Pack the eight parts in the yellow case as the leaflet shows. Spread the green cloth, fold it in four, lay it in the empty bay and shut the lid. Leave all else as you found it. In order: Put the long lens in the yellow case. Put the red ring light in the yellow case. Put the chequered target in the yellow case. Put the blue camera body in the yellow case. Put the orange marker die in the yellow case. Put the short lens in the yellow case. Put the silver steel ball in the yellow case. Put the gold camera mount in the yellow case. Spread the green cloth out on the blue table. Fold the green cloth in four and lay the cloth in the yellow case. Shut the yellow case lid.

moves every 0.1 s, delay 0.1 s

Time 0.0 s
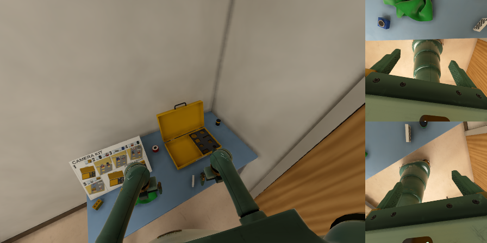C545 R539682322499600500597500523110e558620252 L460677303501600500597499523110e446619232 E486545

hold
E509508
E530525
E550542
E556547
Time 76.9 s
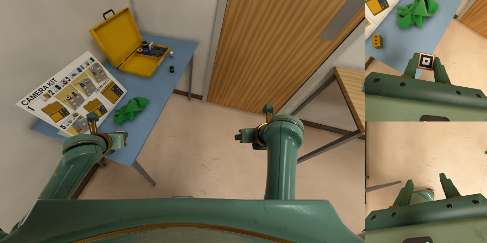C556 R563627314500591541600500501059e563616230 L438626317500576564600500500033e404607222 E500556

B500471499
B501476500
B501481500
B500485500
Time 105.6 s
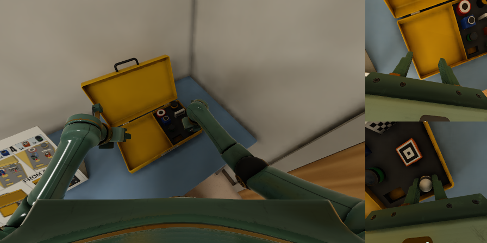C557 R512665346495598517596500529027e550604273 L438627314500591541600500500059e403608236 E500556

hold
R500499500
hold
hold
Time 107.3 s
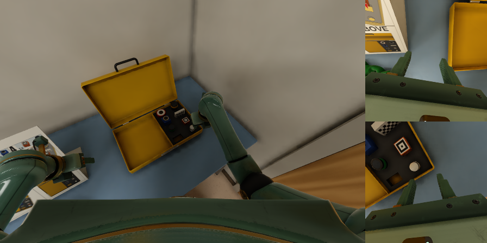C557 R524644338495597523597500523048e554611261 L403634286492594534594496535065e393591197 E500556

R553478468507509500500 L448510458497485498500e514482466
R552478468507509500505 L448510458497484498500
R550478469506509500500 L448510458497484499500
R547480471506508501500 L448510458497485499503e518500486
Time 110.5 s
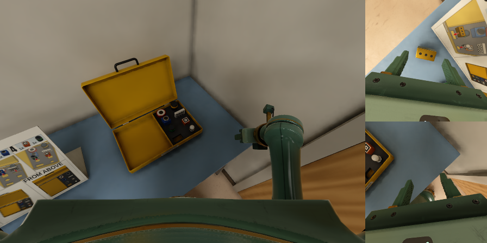C557 R563628314500591542600500500061e571616230 L321658219484599506533500594077e394585189 E500556

L500520499
L500511500
hold
hold
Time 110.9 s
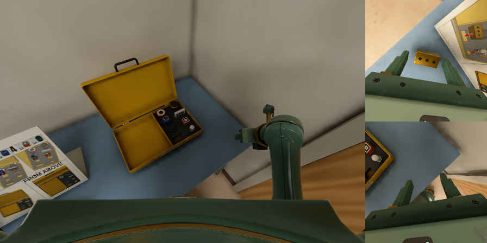C557 R563628314500591542600500500061e571616230 L321666219483598505532500595077e394588193 E500556

L500500500500500500460
L500500500500500500460
L500499500500500500460
L500499500500500500460
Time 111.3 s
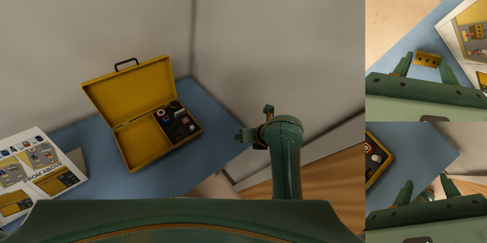C557 R563628314500591542600500500061e571616230 L321666219483598505532500595051e394588193 E500556

L500499500500500500490
L500499500500500500490
L500499500500500500490
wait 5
L501487500
L502474501
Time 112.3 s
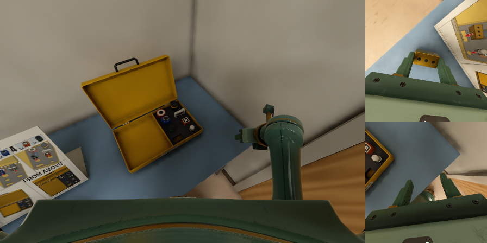C557 R564627314500591542600500500061e571616230 L321664219483598505532500595051e394587192 E500556

L511466506500501500500
L521465514500502500500
L535476523500504499500e516498483
L547490531500505499500
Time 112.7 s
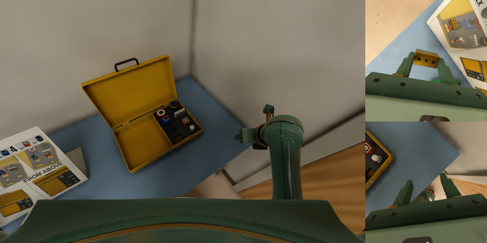C556 R563627314500591542600500500061e571616230 L327652223482598505534501594051e396584185 E500556

L552498535500506499500
L553499535500506499500
L553499535501506499500
L554499536501506499500e514510501
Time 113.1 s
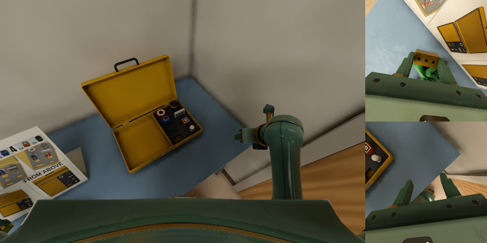C556 R563627314500591542600500500061e571616230 L351650239483598507542501591051e405587181 E500556

L554500536500507499500e512512505
R500500500 L554500536500507499500e510513508
L553499535500506499500
L553499535500506500500
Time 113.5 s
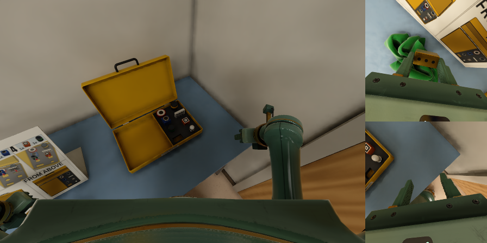C557 R563628314500591542600500500061e571616230 L371651253484598508550501587051e409591182 E500556

L553499536500506500500
L553499536501506499500
L552499535501506499500
L552499535500506499500
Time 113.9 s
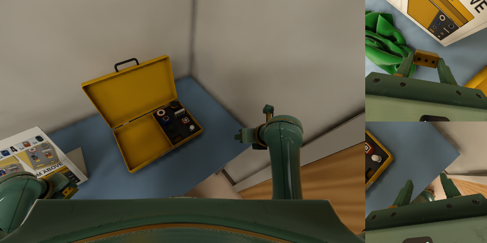C557 R563628314500591542600500500061e571616230 L393650268485598510557500582051e412598190 E500556

L553498535500506500500
L552498535500506500500
L552499535500506499500
L552499535500506499500
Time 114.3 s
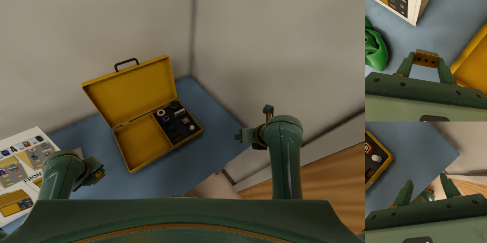C557 R563628314500591542600500500061e571616230 L415650283486598511564501577051e419608204 E500556

L553499535500506499500
L553498535500506500500
L552498534501506500500
L552498535501506499500
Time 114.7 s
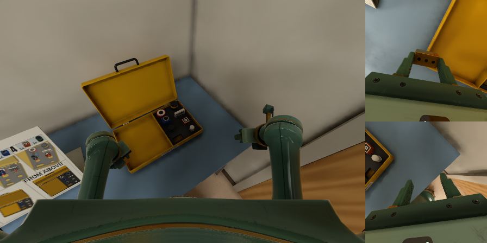C557 R563628314500591542600500500061e571616230 L437649298487598512570501571051e434615220 E500556

L552499535500506499500e525502538
L552499535500506499500e523499539
L552499535501506499500e518496540
L552498534501506499500e513493542
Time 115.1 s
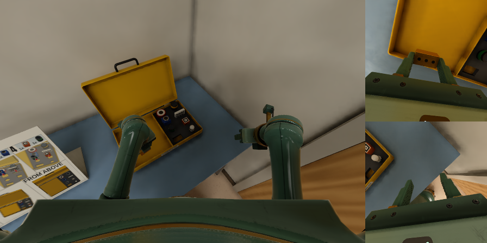C557 R563628314500591542600500500061e570616230 L463649315488598513577501564051e447615241 E500556

L552498534501506499500e511490545
L551499534500506499500e510486547
L548501532500506499500e511483544
L542504528500505499500e512483537
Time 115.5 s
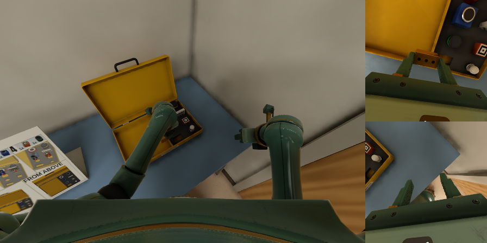C557 R563628314500591542600500500061e570616230 L482648327489598514582501557051e451612256 E500556

L530513520
L517522511501502498500
L507525504
L501523500
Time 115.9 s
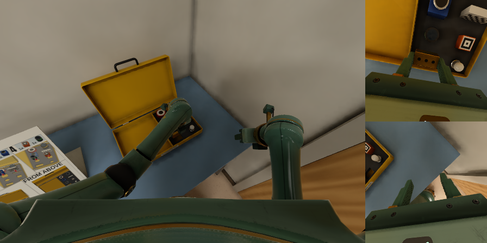C557 R563627314500591542600500500061e570616230 L493654335490598515585501553051e455606268 E500556

L499515499
hold
L499501499
hold
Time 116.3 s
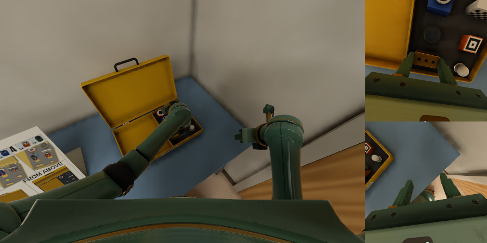C557 R563627314500591542600500500061e570616230 L493660335491598515585500553051e454606269 E500556

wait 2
L501500499
L502501498
L504503497
L504503497
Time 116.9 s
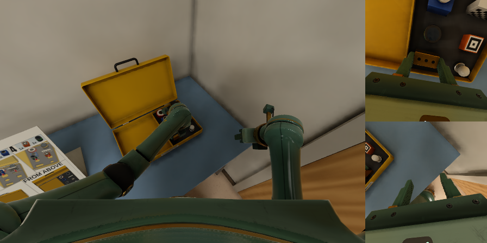C557 R563627314500591542600500500061e570616230 L493660334491598515584500554051e454606269 E500556

L503505497
L502507498
L500499500499500500500
L500499499
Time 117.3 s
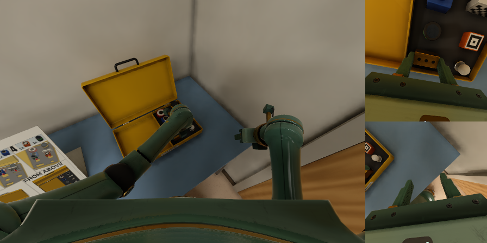C556 R563627314500591542600500500061e571616230 L495660334490598516585500553051e455606269 E500556

L500499500
hold
hold
hold
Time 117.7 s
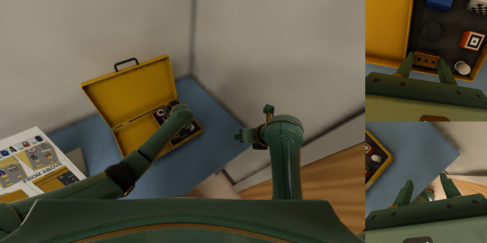C557 R563627314500591542600500500061e570616230 L495660334490598515585500553051e455606268 E500556

L500500499
L500501499
L500502499
L500503499
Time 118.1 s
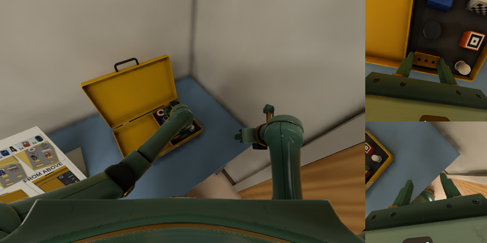C556 R563627314500591542600500500061e570616230 L495660334490598516584500553051e455606268 E500556

hold
hold
L500503499
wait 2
L499503499
hold
L499503500
L500503500
hold
L501503500
hold
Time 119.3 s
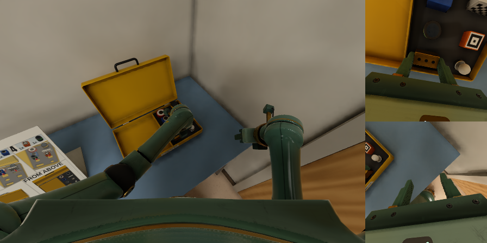C556 R563627314500591542600500500061e570616230 L495660334490598516585500553051e455606269 E500556

L501502499
L501502498499500499500
hold
L500503497
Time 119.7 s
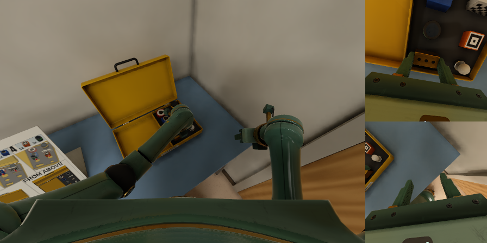C557 R563627314500591542600500500061e570616230 L495660334491598516584499554051e455606268 E500556

L499503496
hold
L498503499
L498500501
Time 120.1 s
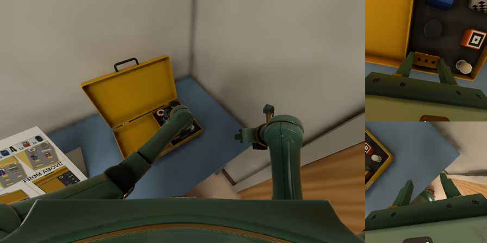C556 R563627314500591542600500500061e570616230 L495661333491598515584500553051e455606267 E500556

L499500500
L499502500
L499503500
L499503500
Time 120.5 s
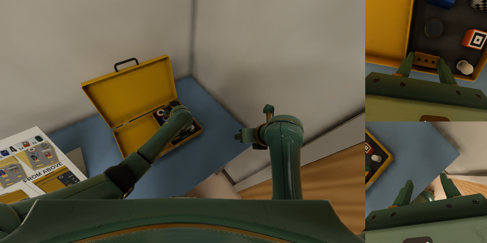C557 R563627314500591542600500500061e570616230 L495662333491598515584499554051e454606268 E500556

L500504500500500500500
L500504500
L500503500
L500503500500499500500
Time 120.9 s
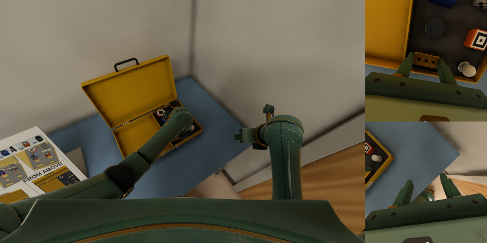C557 R563627314500591542600500500061e570616230 L495664333491599515584499554051e454606268 E500556

L500504500
hold
L500505499499500499500
L500504499
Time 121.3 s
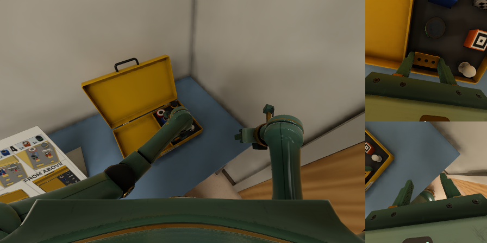C556 R563627314500591542600500500061e570616230 L495664333491599514584499554051e455606268 E500556

L500504498499500500500
L500503498
L500503498499500500500
L500499500500500500500
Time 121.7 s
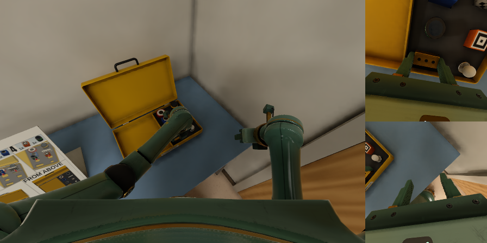C556 R563627314500591542600500500061e570616230 L495664333492599514584500554051e455606268 E500556

hold
hold
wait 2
L500500500500500500510
L500500500500500500509
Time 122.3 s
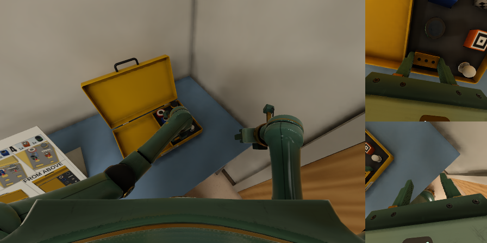C557 R563627314500591542600500500061e570616230 L495664333492599513584500554051e455606268 E500556

hold
hold
L500495499
L500482499
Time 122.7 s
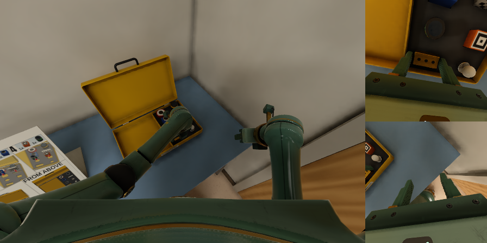C557 R563627314500591542600500500061e570616230 L495664333492599513584500554060e455606268 E500556

L497470499500501500500
L489463497501503501500
L478462493503506501500
L461467487505511502500e475514477
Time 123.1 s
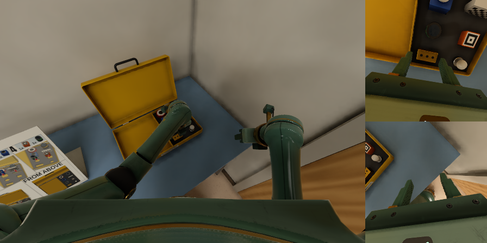C557 R563628314500591542600500500061e570616230 L492651332492599515586499552060e454608263 E500556

L448474483507515503500e460516474
L442477482507517503500e452513472
L442478481507517503500e447508473
L442478481507517503500
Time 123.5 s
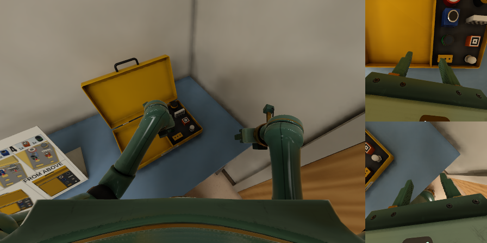C557 R563627314500591542600500500061e571616230 L470639325494596527595497532060e435614252 E500556

L443479482507516503500
L445480483507516503500
L451482484506514503500
L463485487505511502500
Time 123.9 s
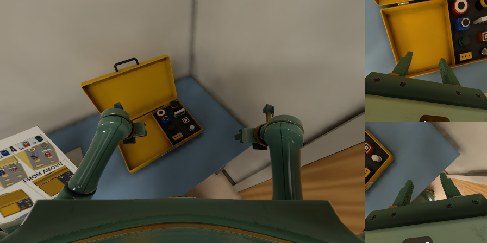C557 R563628314500591542600500500061e570616230 L450632319498593537599498511060e416612243 E500556

L476490492503507502500
L489495497501503501500
hold
L499500500
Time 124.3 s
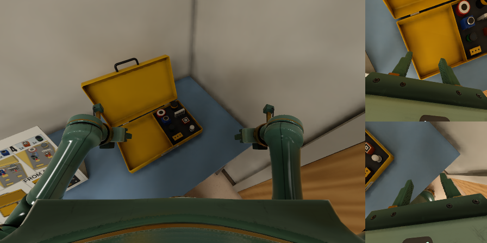C557 R563627314500591542600500500061e571616230 L438627315500591542600500500060e402607236 E500556

hold
B500501501
B498503503
B494507508
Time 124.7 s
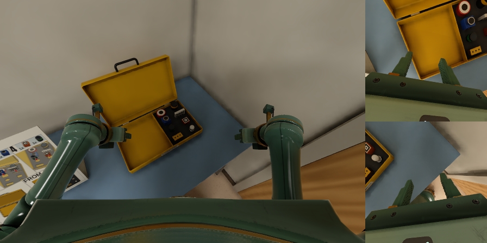C557 R563628314500591542600500500061e570616230 L438627315500591542600500500060e402607236 E500556

B491511513
B488515517
B484518521
B481522526
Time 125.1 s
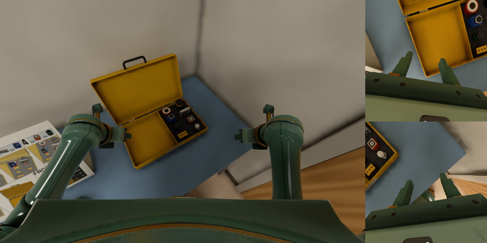C557 R563628314500591542600500500061e569616229 L438627315500591542600500500060e401607234 E500556

B479525530
B476528533
B474531536
B472533538
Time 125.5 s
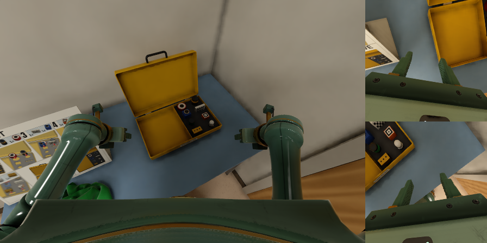C557 R563628314500591542600500500061e568616229 L438627315500591542600500500060e400607233 E500556

B470535540
B469536542
B468537543
B467537544
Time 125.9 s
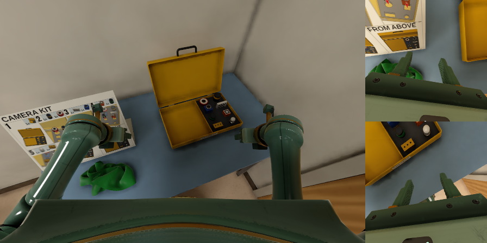C557 R563627314500591542600500500061e568616229 L438627315500591542600500500060e400607233 E500556

B468537544
B469536543
B469535542
B470534540
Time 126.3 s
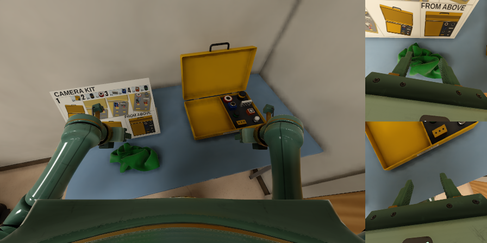C556 R563627314500591542600500500061e571616230 L438627315500591542600500500060e402607236 E500556

B472533538
B474530535
B477527532
B480525529
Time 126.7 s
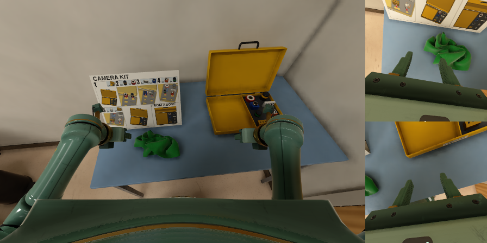C556 R564627314500591542600500500061e571616230 L438627315500591542600500500060e402607236 E500556

B482522525
B485518520
B488514516
B492510511
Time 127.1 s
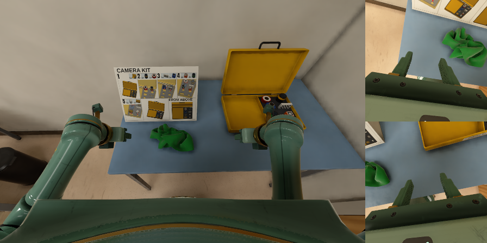C556 R564627314500591542600500500061e570616230 L438627315500591542600500500060e402607235 E500556

B495505507
hold
hold
hold
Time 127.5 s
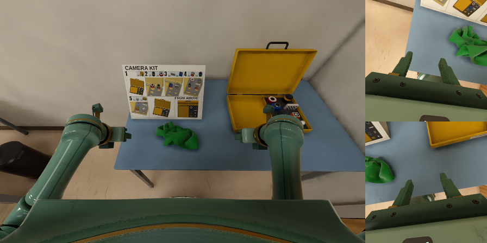C556 R563627314500591542600500500061e571616230 L438627315500591542600500500060e402607236 E500556

hold
hold
hold
R489503501499491496500 L500507509500510500500
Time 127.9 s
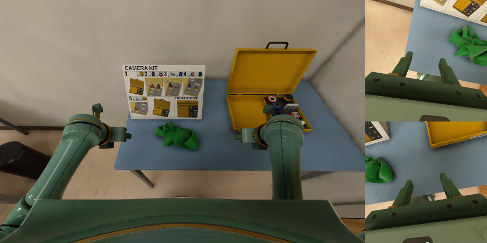C557 R563627314500591542600500500061e571616230 L438627315500591542600500500060e402607236 E500556

R476507503498480492500 L499515518500521500500
R465510506497471489500 L497522526500531500500
R459512506497466487497 L496527531500538500496e484487518
R457513506497463486500 L496528533500541499500e491490524
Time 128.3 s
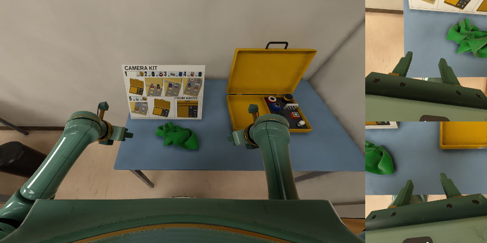C557 R552631316499592539594488531061e574615235 L438635323514591539594500467060e395602242 E500556

R455513506497462486497 L497528533500541499493
R456513506496462486500 L496528532501540499500
R455513506496462486497 L495527530501539499484
R455512506496462487500 L496522524501533500500
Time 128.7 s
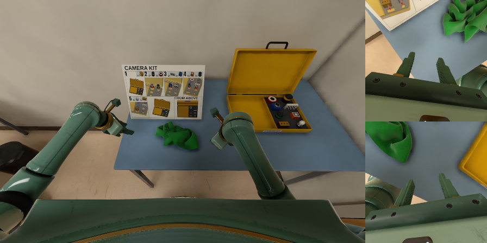C557 R534637318500594533560473576053e573614248 L436647337534591524559499420037e396598256 E500556

R456512506497462487497 L497516518501524500500
R456512506497462486500 L499508509501513500500
R455512506497462486497 L500502503
R455512506496462486500
